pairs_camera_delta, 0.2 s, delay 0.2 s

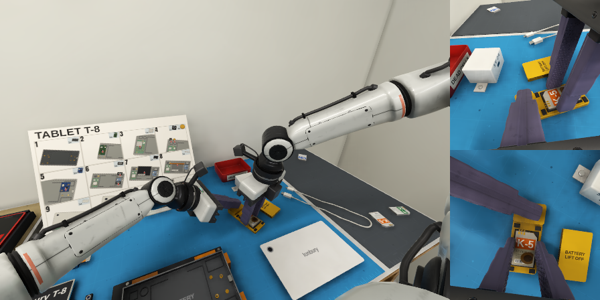R 73 195 520, -14 81 58, 73 -31 61, 33. L 34 168 551, 70 29 66, 55 38 -75, 0. Base. Camera 430, 0 -89 -45

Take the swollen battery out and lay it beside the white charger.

R: position x=+0 y=-9 z=-3 grip=-4 | L: position x=-1 y=+9 z=+3 rotation rx=-0.9 ry=-0.3 rz=+1.1 | base forward=+0 left=+0 turn_left=+0.0
